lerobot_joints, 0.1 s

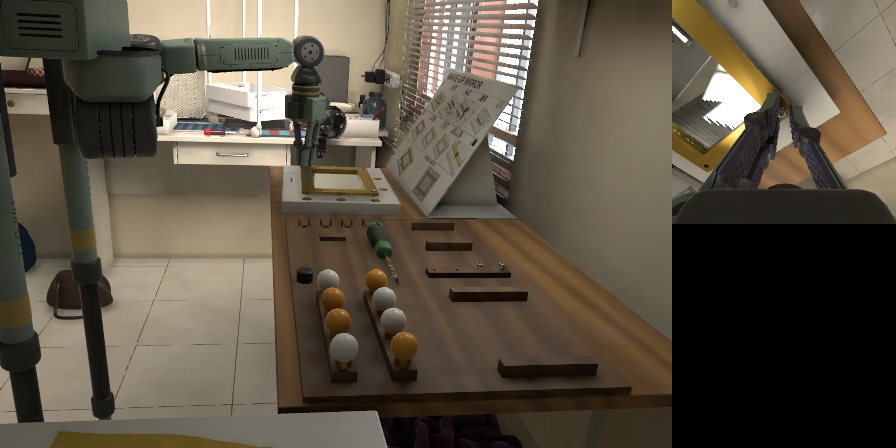R joints -105 100 86 92 80 93 -39, 515 461 57, 1 0 -100, -78 63 0, 12. Torso joints 592. Base. Camera 493 -881 366, 7 94 -33, 100 -6 5
{"j1.pos": -104.7, "j2.pos": 99.8, "j3.pos": 86.1, "j4.pos": 91.9, "j5.pos": 80.0, "j6.pos": 93.3, "j7.pos": -39.0, "grip.pos": 10, "t1.pos": 591.6, "forward.pos": 0.0, "left.pos": 0.0, "turn_left.pos": 0.0}

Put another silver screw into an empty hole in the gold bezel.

{"j1.pos": -104.7, "j2.pos": 101.3, "j3.pos": 87.7, "j4.pos": 91.9, "j5.pos": 78.5, "j6.pos": 91.6, "j7.pos": -68.6, "grip.pos": 10, "t1.pos": 591.4, "forward.pos": -0.1, "left.pos": 0.0, "turn_left.pos": 0.0}
